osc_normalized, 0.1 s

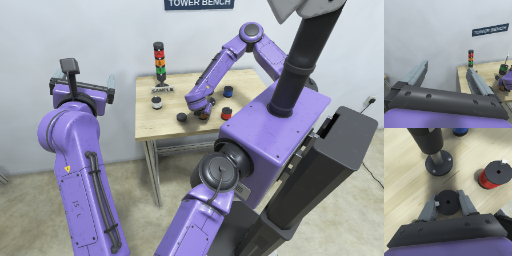R 402 -118 878, 23 -56 -80, -92 -38 0, 50. L 423 329 1259, 83 -55 -7, -54 -77 -34, 94. Base. Camera -62 479 1541, 46 -52 -72, -72 -69 3

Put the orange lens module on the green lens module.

[0.020, 0.003, 0.081, -0.003, 0.000, 0.104, 0.28, 0.000, 0.000, 0.000, 0.000, 0.000, 0.000, -1.00, 0.000, 0.000, 0.000]
